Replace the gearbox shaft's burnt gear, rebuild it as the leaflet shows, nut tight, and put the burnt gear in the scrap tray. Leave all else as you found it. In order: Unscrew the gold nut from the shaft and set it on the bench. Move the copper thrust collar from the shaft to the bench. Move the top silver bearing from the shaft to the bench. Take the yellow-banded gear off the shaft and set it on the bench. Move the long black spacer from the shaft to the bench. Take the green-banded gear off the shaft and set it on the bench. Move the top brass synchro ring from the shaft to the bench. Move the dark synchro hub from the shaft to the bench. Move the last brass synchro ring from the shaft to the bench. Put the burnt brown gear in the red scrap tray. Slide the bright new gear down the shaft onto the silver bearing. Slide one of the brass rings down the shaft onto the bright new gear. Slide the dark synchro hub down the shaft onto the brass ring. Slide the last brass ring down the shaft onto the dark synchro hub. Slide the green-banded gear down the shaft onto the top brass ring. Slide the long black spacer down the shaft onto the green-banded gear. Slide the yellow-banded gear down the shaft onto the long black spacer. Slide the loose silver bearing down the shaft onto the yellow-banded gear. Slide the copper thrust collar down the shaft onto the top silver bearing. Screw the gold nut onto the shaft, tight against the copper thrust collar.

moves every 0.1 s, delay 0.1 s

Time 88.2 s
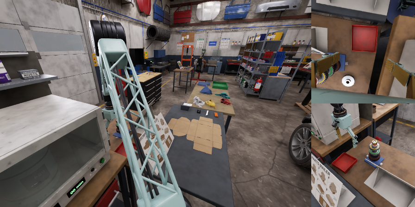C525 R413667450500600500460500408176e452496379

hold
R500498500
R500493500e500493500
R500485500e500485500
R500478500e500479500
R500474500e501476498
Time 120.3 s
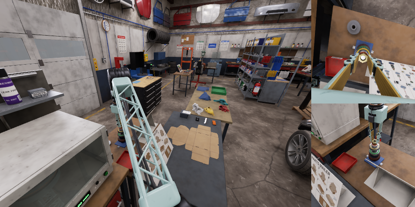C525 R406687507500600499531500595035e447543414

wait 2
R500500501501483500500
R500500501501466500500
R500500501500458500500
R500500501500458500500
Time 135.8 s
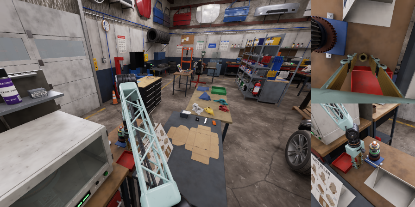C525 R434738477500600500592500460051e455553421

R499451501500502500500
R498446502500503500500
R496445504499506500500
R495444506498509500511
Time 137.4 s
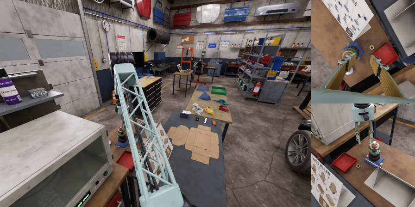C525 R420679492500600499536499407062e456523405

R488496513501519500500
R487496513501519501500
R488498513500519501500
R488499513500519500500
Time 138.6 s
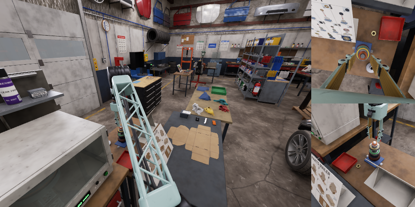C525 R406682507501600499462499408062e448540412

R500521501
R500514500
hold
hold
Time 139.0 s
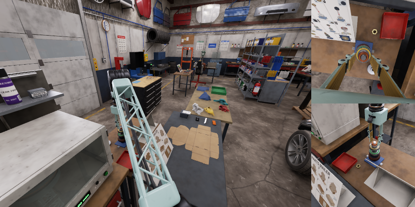C525 R406690507500600500460500408062e447545415

R500500500
R501500500500500500466
hold
R500500500
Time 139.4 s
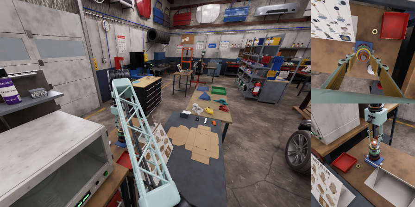C525 R406690507500600500461500408056e447545414

hold
hold
hold
R501502504501500500496
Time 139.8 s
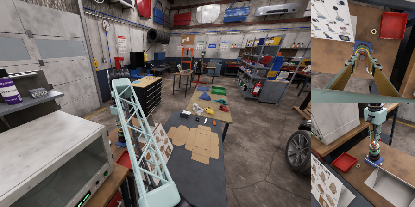C525 R405689506500600499461499408030e447545414

R502502504501500500500
hold
hold
hold
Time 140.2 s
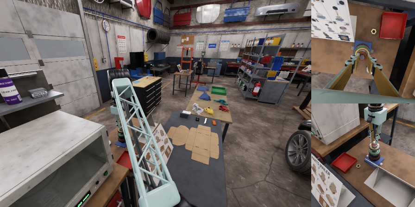C525 R405689506500600499461499408030e447545415

hold
R500501501500500500500
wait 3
R500500500500500500500
hold
hold
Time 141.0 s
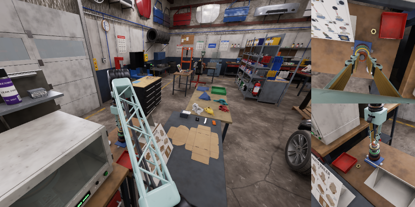C525 R405689506500600499460499408030e447545414

hold
R500500500500500500531
hold
hold
hold
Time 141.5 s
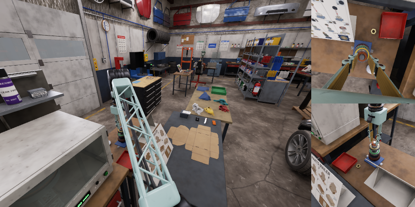C525 R405689506500600499460499408052e447545414

hold
hold
R500501501
R501504502501500500500
R503506503
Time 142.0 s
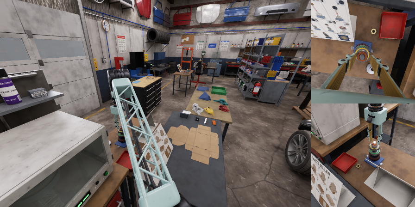C525 R405690506500600499460499408061e447545414

R502504502501500499500
hold
hold
R500500500500500500466
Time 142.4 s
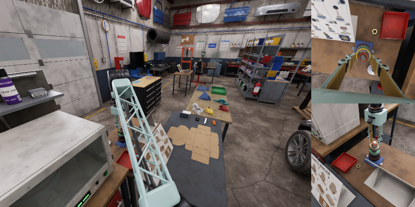C525 R406691507500600500461500408061e447545415

hold
hold
hold
hold
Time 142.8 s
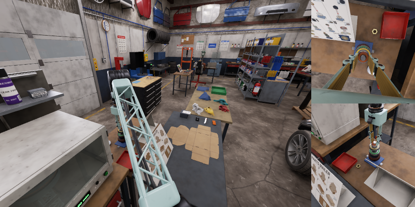C525 R406691507500600500461500408041e447546415

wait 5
R501500500
hold
hold
R501496500
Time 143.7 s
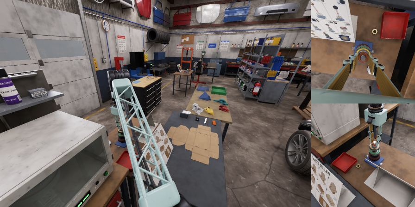C525 R406691507500600500461500408041e447545415

R501492500
R501484500
R502479499
R507473496
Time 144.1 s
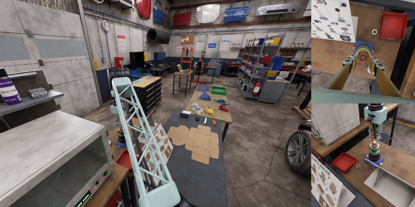C525 R406687507500600500461500408041e447543414

R516472491
R530481483
R541492477
R547503473
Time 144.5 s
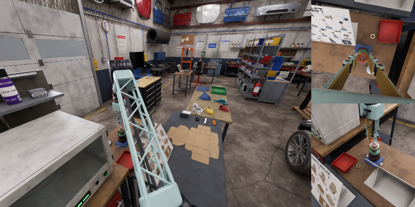C525 R415678502500600501461501408041e452532410

R549508472
R547517473
R545524475
R540533478
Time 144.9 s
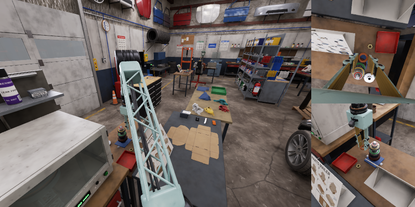C525 R435683491499600501460501408041e463520406

R535540481
R528547484
R522550487
R517553490
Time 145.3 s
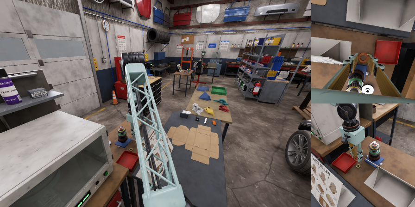C525 R449701483500600500461499408041e469523410

R512554493
R508555495
R506554497
R503550498
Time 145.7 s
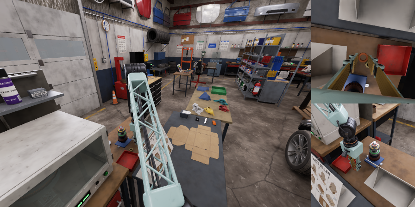C525 R453724480500600499461499408041e470537419

R501543500
R500532500
R500522500
R500513500
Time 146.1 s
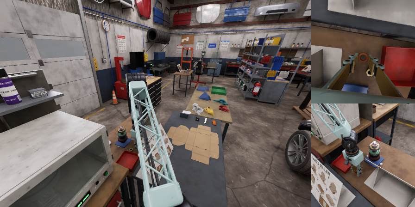C525 R454741480501600499461499408041e468552425

R500507500501500500517
hold
hold
hold
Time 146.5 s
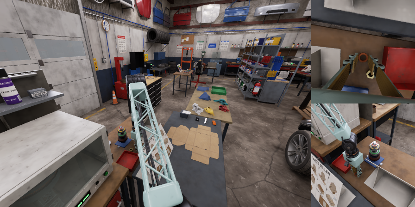C525 R454743480500600500461500408046e468554426

hold
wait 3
R500494500
R500485500
R500470500
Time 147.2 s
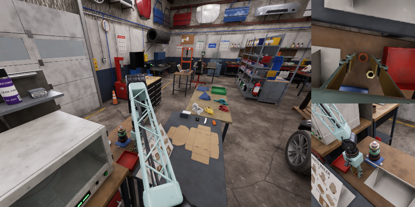C525 R454743480500600500461500408058e468554426

R500459500
R498448501
R496444502
R493442504499500501500
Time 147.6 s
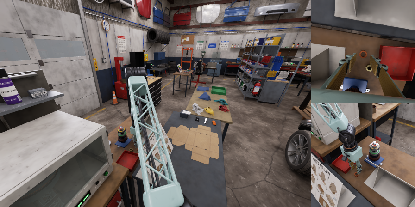C525 R454727480500600501461501408058e469541420

R490443506499500501514
R485444509499500501500
R479446512499500501500
R473451515499500501500
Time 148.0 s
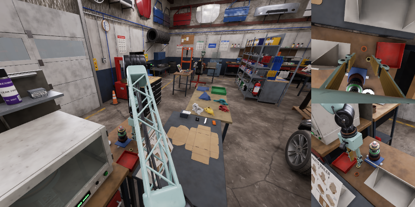C525 R450703482499600502460501408070e470524411

R467456519500500502500
R460464522500500503500
R455471525500500503500
R451481527501500503500
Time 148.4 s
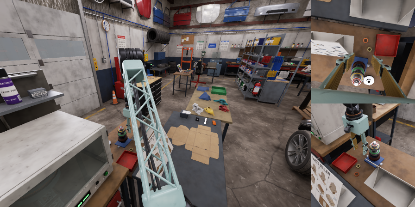C525 R437684490496600502460501408072e466518406

R449488529502500504500
R450495528502500505500
R453503526502499505500
R464518520
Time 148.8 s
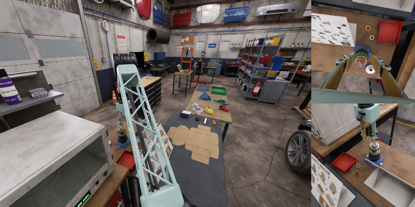C525 R417677501493600503460500408072e457526408

R476528513502500503500
R488534507
R496533503
R500524500502500502500
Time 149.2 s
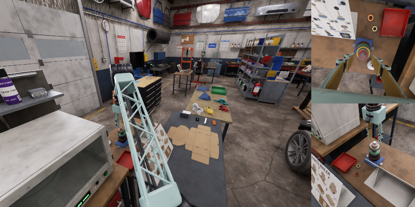C526 R406687507491600503460499408072e452538413

R500516500
hold
R500502500
hold
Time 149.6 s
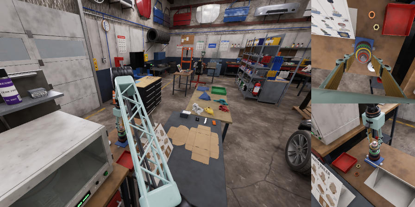C525 R406694507489599504461500408072e451541415

R500500500500500500466
hold
hold
hold
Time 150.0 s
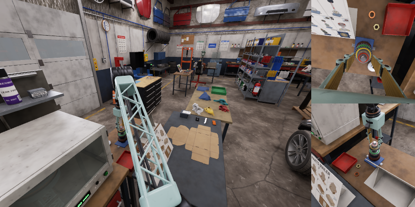C525 R406694507489599504461500408069e451541415

hold
hold
hold
hold
R500495500
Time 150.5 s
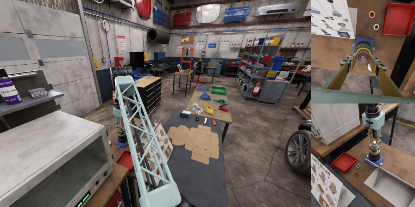C525 R406694507489599504460500408051e451541415

R500489500
R500476500
R501468502
R504465508
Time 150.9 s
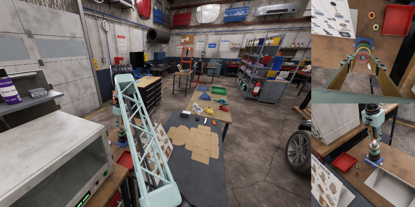C525 R406688507489599505460500408051e452538413

R508469518
R515482532
R521496544
R522513550
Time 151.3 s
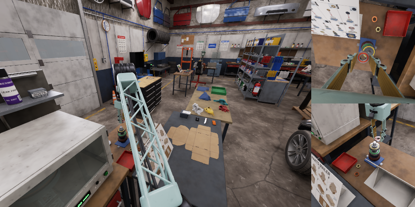C525 R410677517490599504461500408051e455537414

R522524549
R519535543
R516543537
R512551529
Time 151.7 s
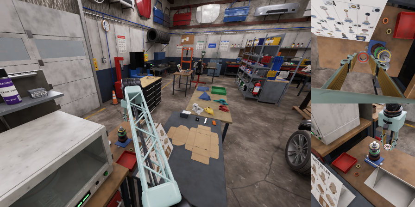C525 R419687535490599502461498408051e460560426

R509555522
R507558517
R504559513
R502560509
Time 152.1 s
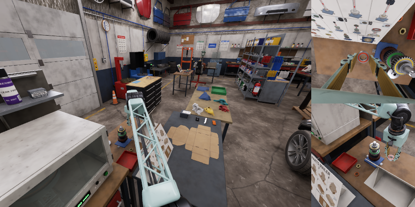C525 R423710543490599502461498408051e463585433

R501559505
R500554503
R500546502
R499535501
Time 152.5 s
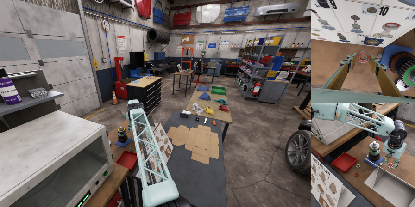C525 R424732545490599503461499408051e463607435

R499526500
R499515500
R500509500501500500517
hold
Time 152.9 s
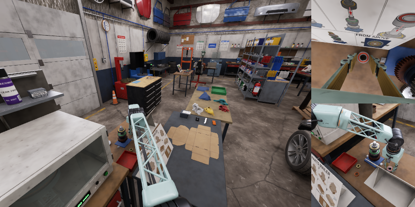C525 R424742545489599504460500408051e463617435

R500501500
hold
hold
hold
R499494500
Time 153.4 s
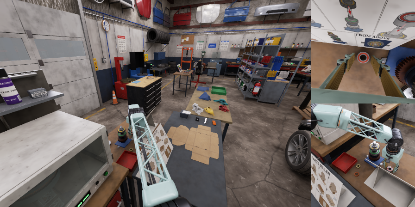C525 R424743545489599505460500408068e463617435

R500485500
R500470500
R500459499
R499449498
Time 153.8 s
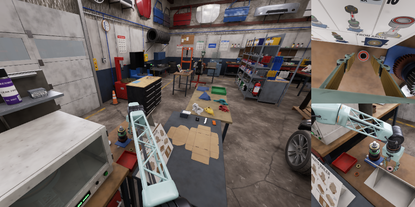C525 R424737545489599505460500408068e463610435

R499444496
R498442494
R496442491498500499534
R494443487
